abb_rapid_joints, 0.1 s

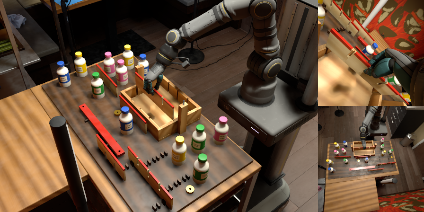R joints 6 9 -34 120 57 34 -82, 435 -197 136, 4 0 -100, 100 0 4, 2, tips 13 32 104, 20 46 106, 6 46 105. Torso joints 524. Base. Camera 996 613 977, -43 -59 -68, -81 58 0
MoveAbsJ [5.8,8.9,-34.4,119.6,57.4,33.7,-82.4], vmax, fine, tool0;
g_MoveTo 1.8;
Set_thumb [13.3,31.9,104.5];
Set_index [19.8,46.2,105.8];
Set_middle [5.7,46.4,105.2];
Set_torso [523.6];
Set_base [0.0,0.0,0.0];

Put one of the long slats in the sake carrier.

MoveAbsJ [6.3,9.6,-34.0,120.0,59.4,33.4,-84.4], vmax, fine, tool0;
g_MoveTo 0.0;
Set_thumb [14.1,36.1,103.2];
Set_index [19.5,43.1,104.9];
Set_middle [5.3,44.1,104.6];
Set_base [0.0,-0.2,0.0];
